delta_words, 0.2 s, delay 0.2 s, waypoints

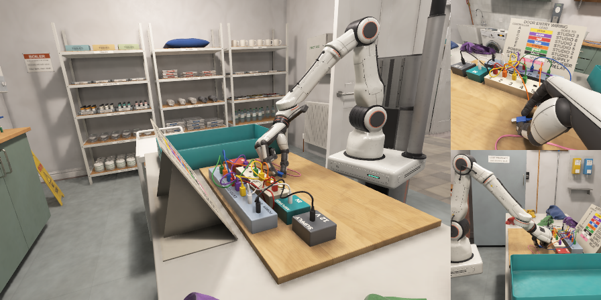R 177 348 854, 15 88 -44, -93 -4 -38, 6, tips 21 47 176, 23 84 178, 10 64 89, -13 60 80, -32 59 72. Base. Camera 388, -2 29 96, 100 6 0

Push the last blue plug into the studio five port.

R left 2 up 1 tipnear 6 tipright 2 close 2t500501500i500499499m499498515r499497513l502497512 B501499500
